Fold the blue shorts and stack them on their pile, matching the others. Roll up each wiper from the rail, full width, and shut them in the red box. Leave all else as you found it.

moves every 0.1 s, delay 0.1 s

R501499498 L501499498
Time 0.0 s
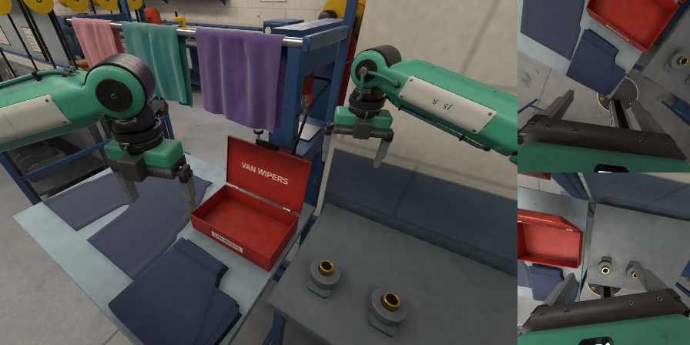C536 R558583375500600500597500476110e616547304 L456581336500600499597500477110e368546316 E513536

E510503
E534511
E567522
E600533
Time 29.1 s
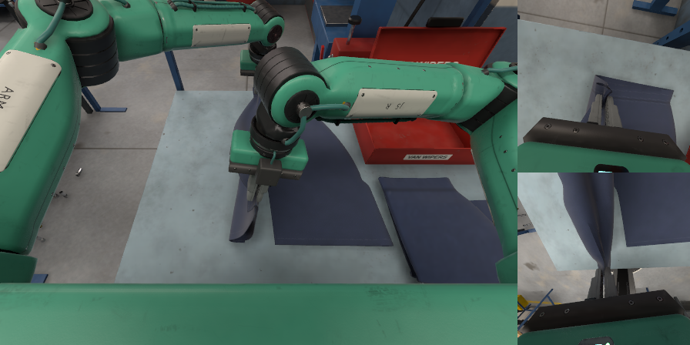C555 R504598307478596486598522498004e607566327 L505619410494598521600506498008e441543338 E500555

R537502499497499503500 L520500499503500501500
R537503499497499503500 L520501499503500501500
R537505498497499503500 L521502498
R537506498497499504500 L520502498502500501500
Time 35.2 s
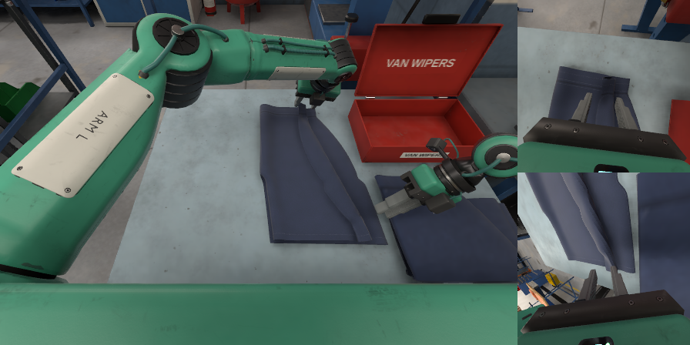C555 R569624311443582492582557499026e663562248 L537627404485590542598517498044e469549335 E500555

R488500501 L488500500 B499489500
R488499500 L488499500 B499488500
R486499500 L486498500 B499487500
R485499500 L484498500 B499486500
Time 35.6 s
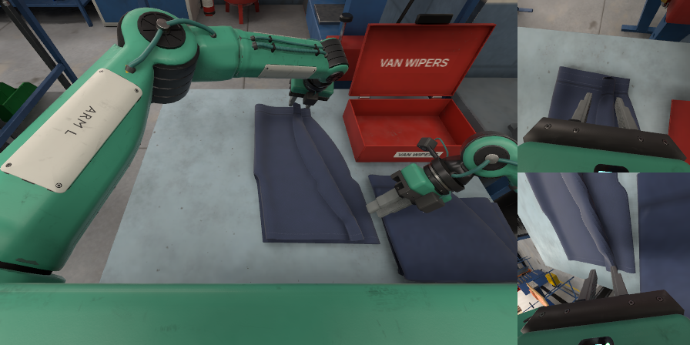C555 R564624311443582492582557499026e662565252 L532627405485590541598517498044e464548336 E500555

R484499500e497506515 L484499500 B499485500
R484499501 L483499501 B499484500
R484499501 L483499500 B499483500
R483499500 L482499500 B498483500
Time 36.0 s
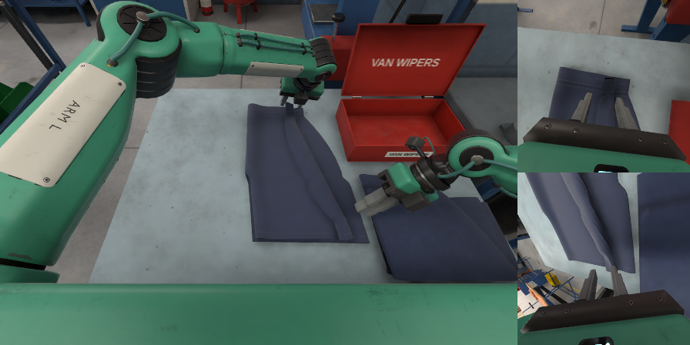C555 R558624312443582492582557499026e661568258 L526627405485590541598517498044e458546337 E500555

R482499500 L482499500 B498483501
R481499500 L482498500e490496502 B499483501
R481499501 L482498501 B499483500
R483499501 L483499501 B498483500
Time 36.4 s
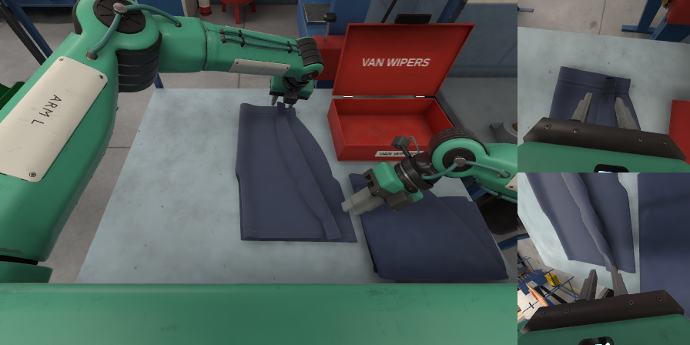C555 R551624313443582492582557499026e659572265 L519627406485590541598517498044e452544338 E500555

R483499500 L482500500 B498483500
R483499499 L482498500 B499483500
R483499500 L483499501 B499484500
R484499501 L484499501 B499485500
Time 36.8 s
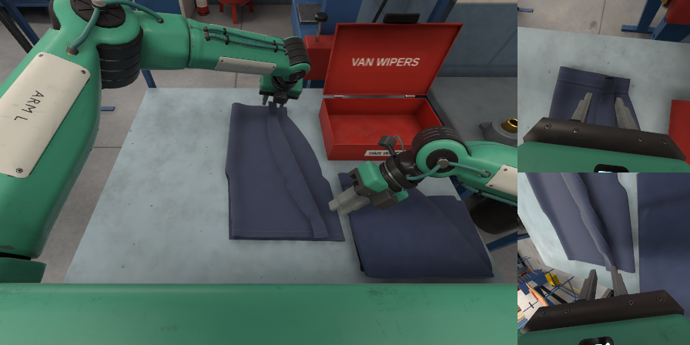C555 R544624313443582492582557499026e656576271 L512627407485590541598517498044e445543339 E500555

R485499501 L484499500 B499486500
R485499500 L485498500 B499486500
R486499500 L487499500 B498487500
R488499500 L488499500e494498500 B499488500
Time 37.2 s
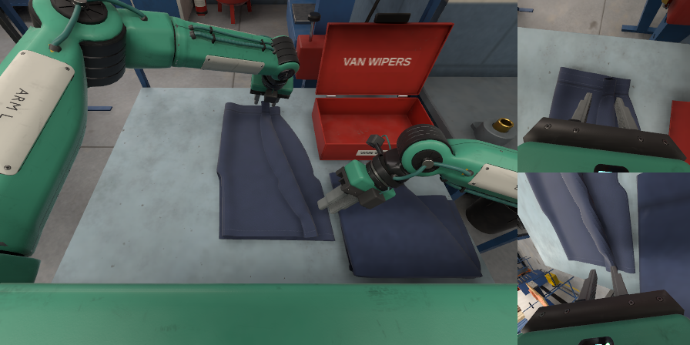C555 R538624313443582492582557499026e653579277 L506627407485590541598517498044e440543339 E500555

R489499500 L489499499 B499489500
R489499500 L489498500 B499490500
R491500500 L491500500 B499492500
R493499499 L492499499 B500494500
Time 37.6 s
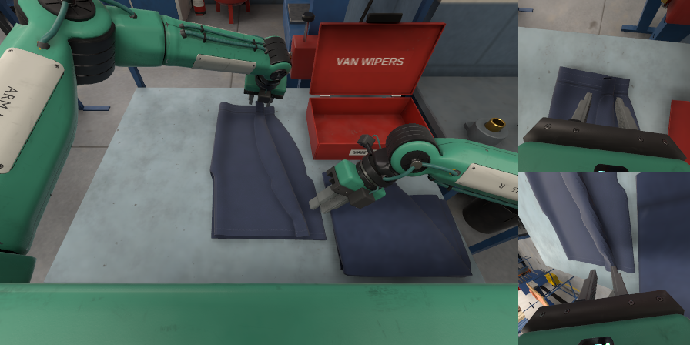C555 R534624314443581492582558499026e650581281 L502627407485590541598517498044e437542339 E500555

R494499499 L494499499 B500495500
R495499499 L495499500 B500496500
L497499499
R498499499 L498499499
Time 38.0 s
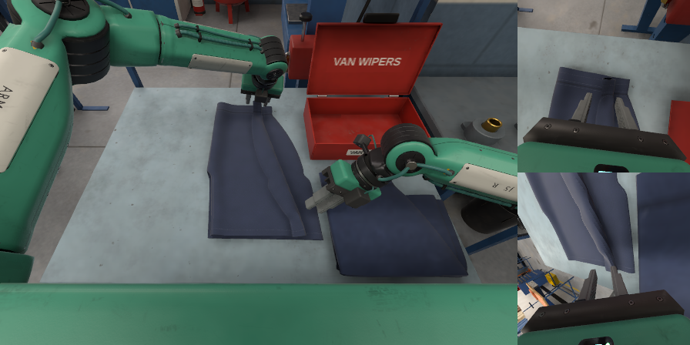C555 R532624314443581492582558499026e649582282 L500627407485590541598517498044e435542338 E500555

hold
hold
hold
R499499499500501500540 L499499499500500500540
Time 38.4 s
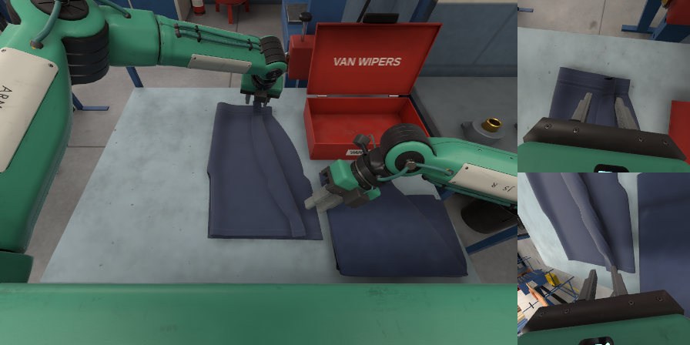C555 R532624314443582492582558499026e649582283 L500627407485590541598517498044e435542338 E500555

R497499500499503498540 L498499498499503500540
R494500501498506496540 L497499496498506500540
R491500502497510494540 L496499494496510501536
R489501503496514493540 L496498493494513501500
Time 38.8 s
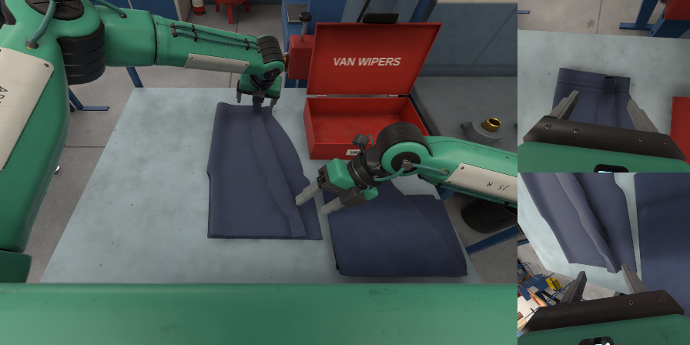C555 R530624315446584495584553490090e647583286 L499627406487591539598518490110e433542338 E500555

R488501504495515492521 L495498493494514501500
R488500504495515492500 L495499493494514501500
R488500504495515492500 L495500492494514501500
R489501504495515492500 L495499493494514501500e492501499
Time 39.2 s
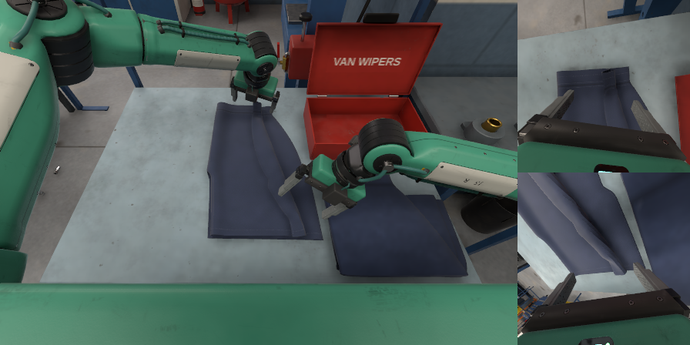C555 R526625317455589499585542467110e640585296 L498627404493594533593518468110e428542338 E500555

R489501504495515492500 L496499492493514501500
R489501504496515492500 L496499493493514501500
R489501504496515492500 L495500492494514501500
R488501505495515492500 L495499492494514501500
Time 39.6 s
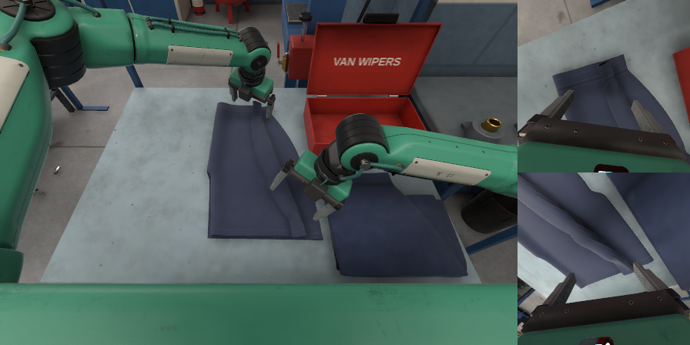C555 R522626319466594501579530446110e631587305 L496628401498597524584515448110e424543338 E500555

R489501504495515492500 L496499492494514501500
R489501504496514493500 L496500493494514501500
R489502505497514493500 L496501493495515501500
R489504505498515494500 L496502493496516501500e498503500
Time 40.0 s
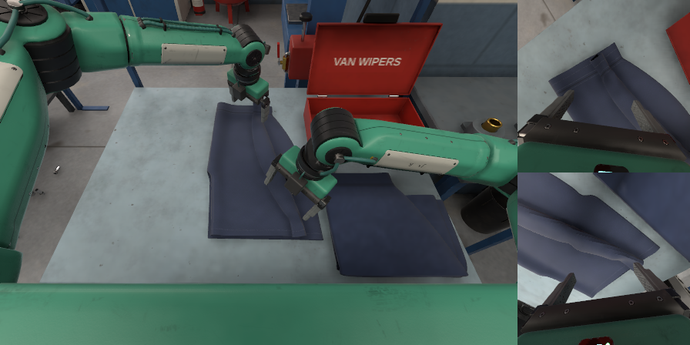C555 R517627321476597501568517429110e621588314 L495628398501599516571511430110e422545337 E500555

R489506506498515494500 L496505492496517502500
R489508505498515494500 L496506492496517502500
R489510506498515494500 L497509493496517501500
R489512507498515494500 L496511494496517501500
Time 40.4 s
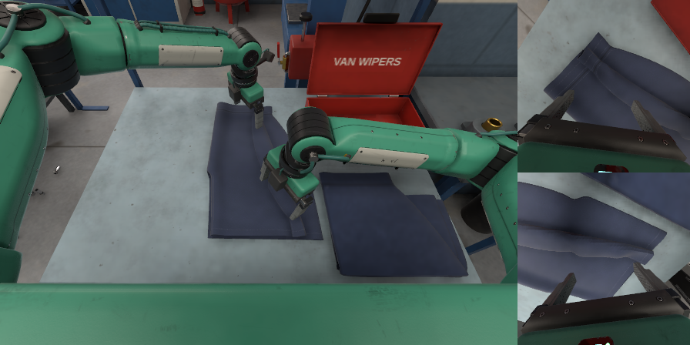C555 R513630324485599502551509415110e612590319 L493631395502599510551508414110e420547337 E500555

R489513507498515494500 L496512493496517502500
R489514506499515494500 L496513492497517502500
R490514506499514494500 L497514492497517502500
R490514507498514494500 L497514493496516501500e504510501
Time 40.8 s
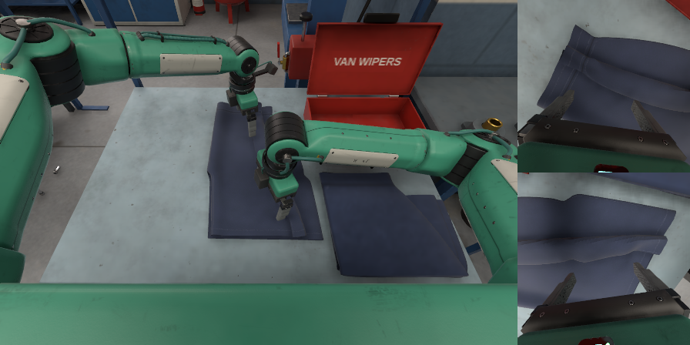C555 R508636327494600501532503405110e603593322 L492637393501600504527504404110e420552338 E500555

R492512506499512495500 L498512494497513501500
R494508504500508496500 L498508496498510501500
R497504501500504498500 L499504497
hold
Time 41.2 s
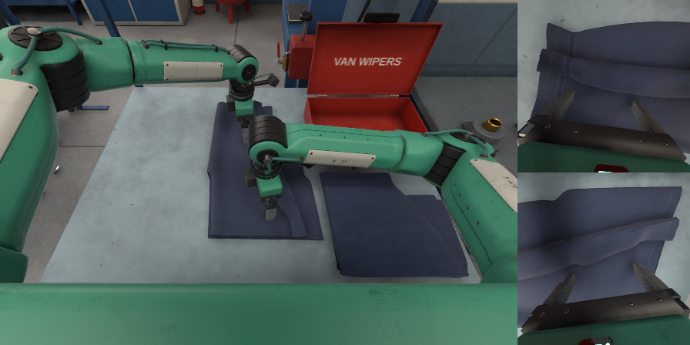C555 R506640330501600500520500402110e598595324 L491641391500600500513500401110e421554338 E500555

L500499499500500500500
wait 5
R501499499
hold
hold
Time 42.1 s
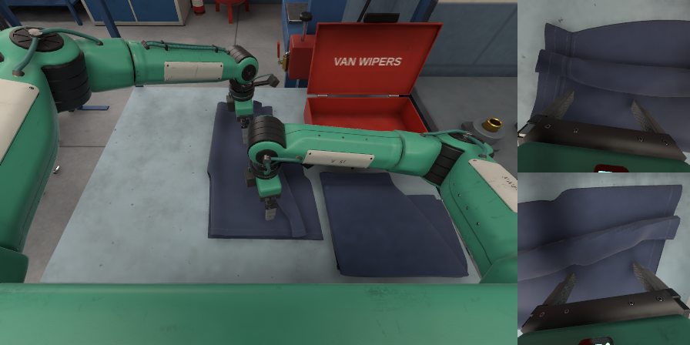C555 R506640330500600500520500402110e598595324 L491641391500600500513500401110e421554338 E500555

hold
hold
R500500499
hold
R500501499 L500500499
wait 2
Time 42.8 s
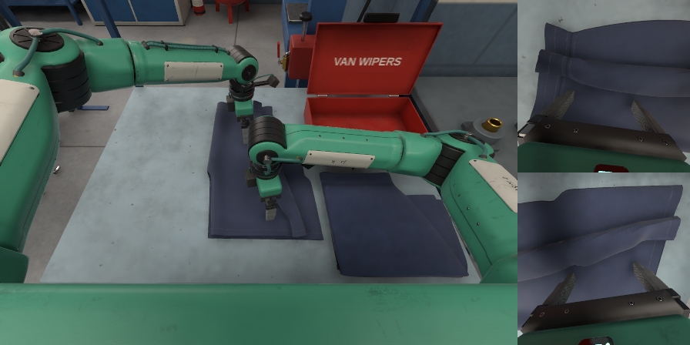C555 R506641330500600500520500402110e598595324 L491641391500600500513500401110e421554338 E500555

R500500499
hold
R500501499
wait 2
R500500499
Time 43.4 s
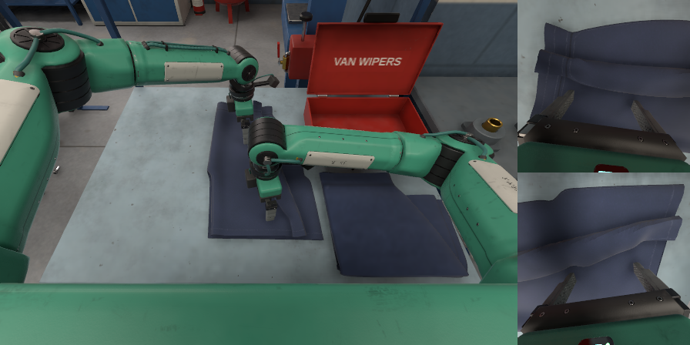C555 R506642330500600500520500402110e598595324 L491641391500600500513500401110e421554338 E500555

hold
R500500499
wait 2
L500500499
R500500499 L500501499
R500501499
L500501499
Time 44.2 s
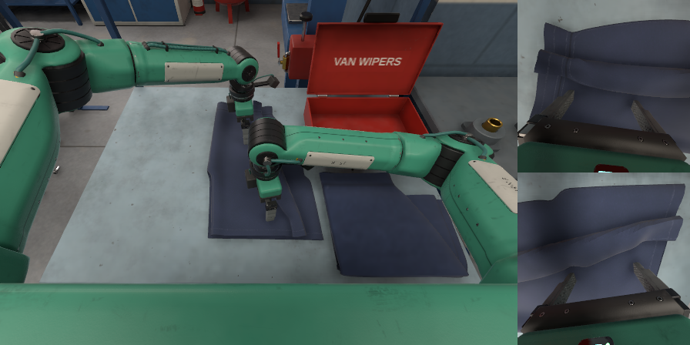C555 R506642330500600500520500402110e598595323 L491641391500600500513500401110e421555338 E500555

R500500499 L500501499
R500500499 L500501498
R500501499 L500501499
hold
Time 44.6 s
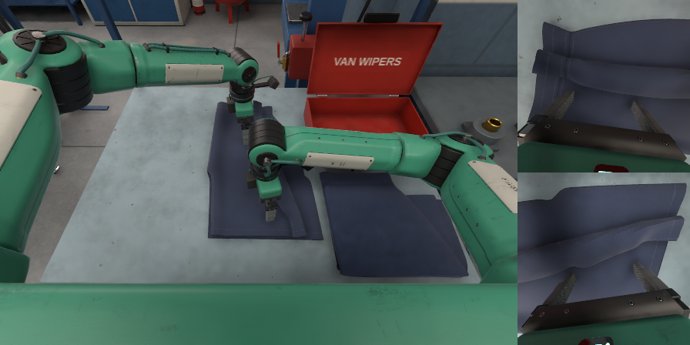C555 R506642330500600500520500402110e598596323 L491642391500600500513500401110e421555338 E500555

L500501499
R500500500
R500501499 L500501499
R500501499 L499501499
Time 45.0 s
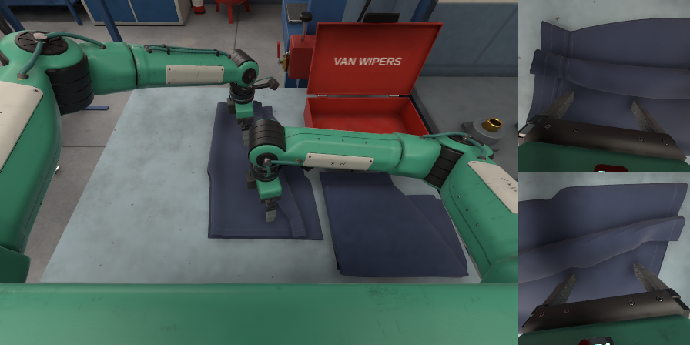C555 R506643330500600500520500402110e598596323 L491643391500600500513500401110e421556338 E500555

R500501499 L499501499
R500499499 L500499499
R500499499
hold
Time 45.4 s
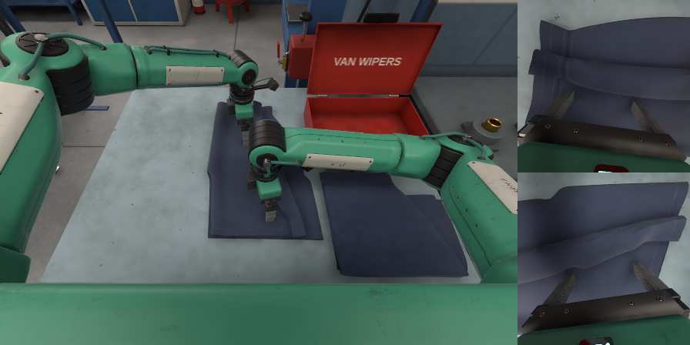C555 R506643330500600500520500402110e598596323 L491643391500600500513500401110e421556338 E500555

hold
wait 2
R503499500 L503498499
R506498500500501501500 L506497499
R510498500 L511497499
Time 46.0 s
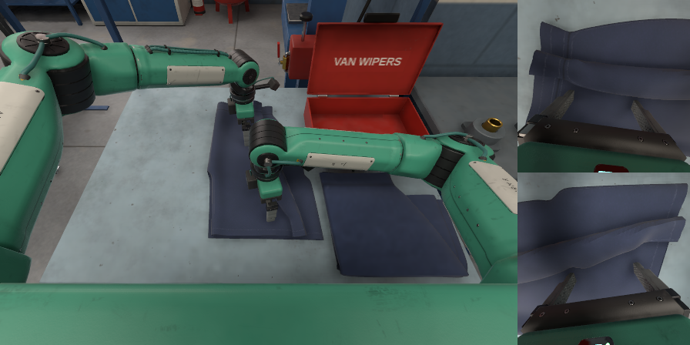C555 R507642330500600500519500402110e600596323 L493643391500600500513500401110e422556338 E500555

R513499500500502500500 L514498500500499500500
R514499500 L515499500
R514499501500502500500 L515499500500498500500
R514499501500502500500 L515500499
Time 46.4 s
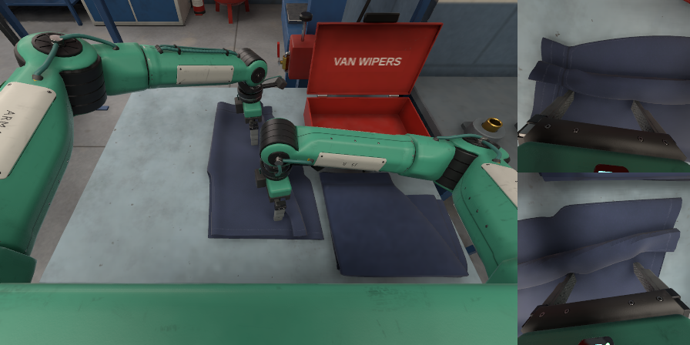C555 R513642330500600500517500401110e605595321 L499643391500600500514500401110e428557339 E500555

R514499500 L514500500501499500500
R513499500500502500500 L515499500501499500500
R513500501 L515499500500498500500
R513500501500502500500 L515499500
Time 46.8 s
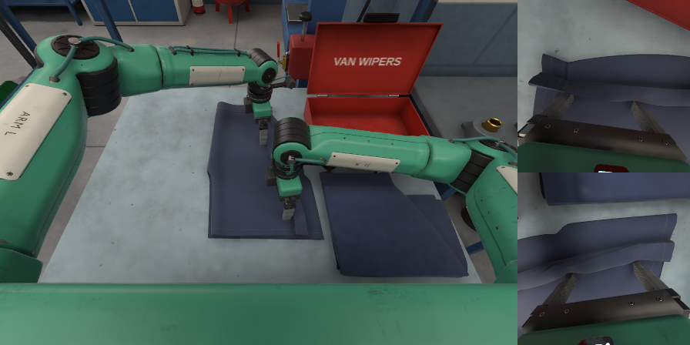C555 R519642331499600500514500401110e610594318 L505643392500600500516500401110e433558339 E500555

R514499501 L515499500500499500500e519502501
R514499500500502500500 L515498500
R514499500500502499500 L515498501501498500500
R513500501500502499500 L516499500
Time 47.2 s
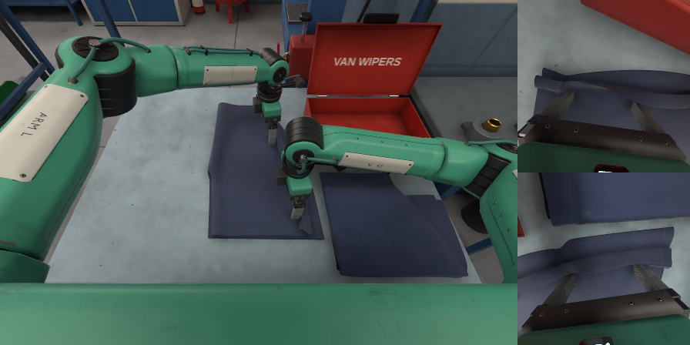C555 R525643331500600500511500401110e616593315 L511643392500600500518500402110e440559339 E500555

R512499501500502500500 L515500501500498500500
R512499501500502500500 L515500501
R513499501 L515499501500499500500
R512500500500501500500 L515499500500499500500
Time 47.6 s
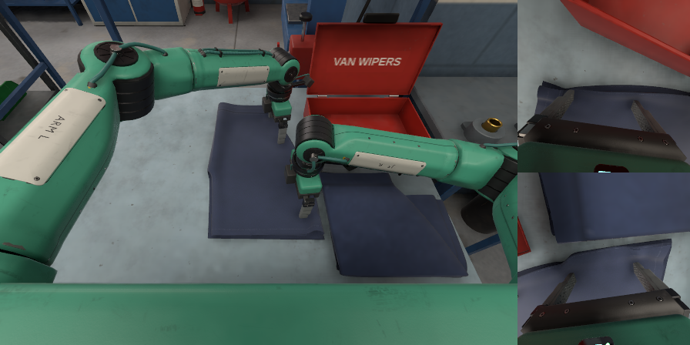C555 R530643332500600500509500400110e620592312 L518643393499600500520500402110e447561339 E500555

R512500500500502500500 L515499500
R512499501500502500500 L516499501500499499500
R511499501500502500500 L515499501501498499500
R509499501 L512499501e519502498
